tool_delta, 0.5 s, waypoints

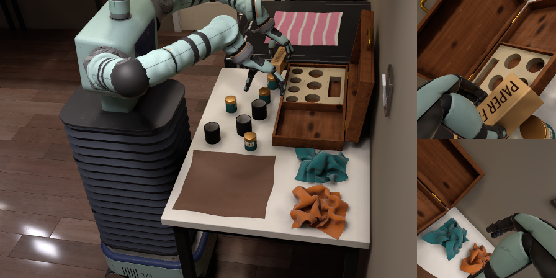R 75 791 1185, 0 100 0, 97 0 -24, 81, tips 13 -10 103, 18 89 104, 3 90 105. L 166 968 1646, -1 100 0, -92 -1 38, 35, tips 13 -15 105, 17 -62 105, 3 -62 105. Base. Camera 1087, -6 62 78, 100 10 0

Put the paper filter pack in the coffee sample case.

R499500500 L501309507501499482485t501480496i500513497m500507498 B500500500
